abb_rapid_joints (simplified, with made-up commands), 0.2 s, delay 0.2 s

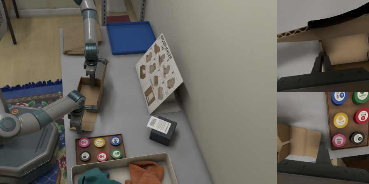R joints 55 42 -81 97 62 -79 55, 559 -251 804, 0 -1 -100, 1 -100 1, 0. L joints 76 24 -113 94 73 -63 77, 559 108 808, 0 0 -100, 1 -100 0, 9. Torso joints 821. Base. Camera 837 -1084 2092, 0 67 -74, 99 9 9
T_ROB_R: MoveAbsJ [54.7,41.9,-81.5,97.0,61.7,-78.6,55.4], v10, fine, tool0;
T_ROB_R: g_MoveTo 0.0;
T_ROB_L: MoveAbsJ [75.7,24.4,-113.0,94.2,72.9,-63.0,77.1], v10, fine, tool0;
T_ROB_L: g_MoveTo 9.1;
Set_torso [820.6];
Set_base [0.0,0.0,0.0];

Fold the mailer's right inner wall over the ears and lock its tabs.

T_ROB_R: MoveAbsJ [55.0,40.9,-81.1,97.5,61.8,-79.4,56.5], v60, fine, tool0;
T_ROB_R: g_MoveTo 0.4;
T_ROB_L: MoveAbsJ [75.1,24.2,-113.1,93.5,72.7,-62.5,76.8], v20, fine, tool0;
T_ROB_L: g_MoveTo 7.4;
